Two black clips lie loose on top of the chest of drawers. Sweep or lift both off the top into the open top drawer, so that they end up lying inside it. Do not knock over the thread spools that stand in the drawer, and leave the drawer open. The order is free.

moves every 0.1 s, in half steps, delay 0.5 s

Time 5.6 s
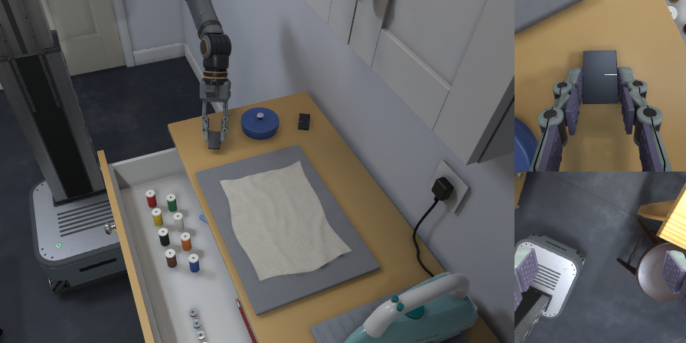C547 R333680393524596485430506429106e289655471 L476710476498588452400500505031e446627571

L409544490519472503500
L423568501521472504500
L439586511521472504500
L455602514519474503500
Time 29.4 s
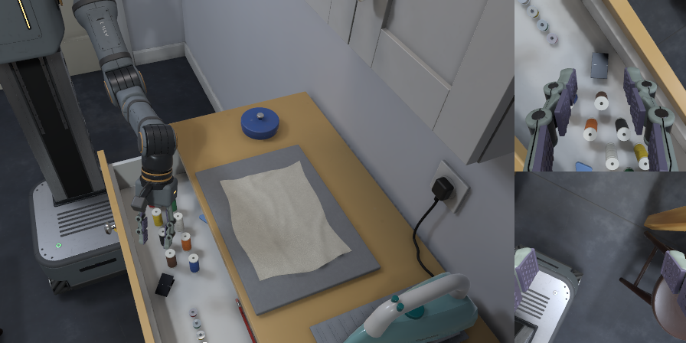C547 R335729404529593477431504427106e287708484 L449712392491592461402500522044e421680486

hold
hold
hold
hold
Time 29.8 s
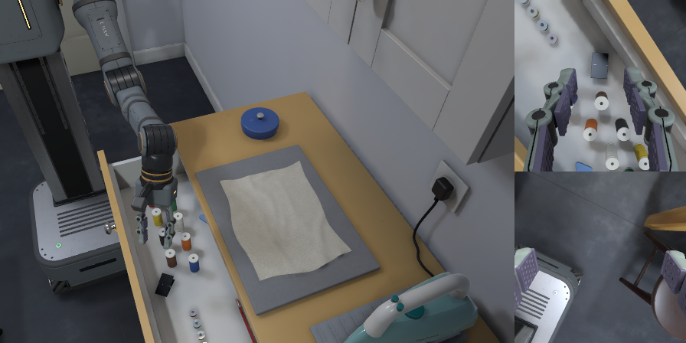C547 R335729404529593477431504427106e287708484 L449712392491592461402500522044e421680486

done
